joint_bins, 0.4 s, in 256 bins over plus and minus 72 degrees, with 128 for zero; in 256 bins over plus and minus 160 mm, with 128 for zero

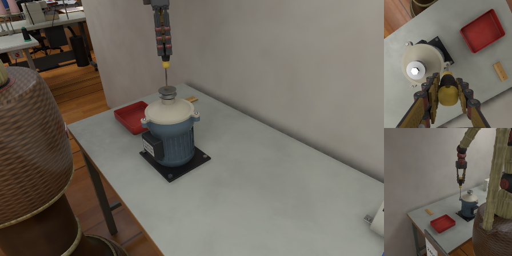R joints -1 8 31 98 0 44 -162, 551 8 371, -1 0 -100, 29 96 -1, 31. Torso joints 377. Base. Camera 278 -806 623, 33 76 -55, 90 -43 -5

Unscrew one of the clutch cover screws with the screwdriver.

129 126 127 128 128 131 172 0 128 128 128 128
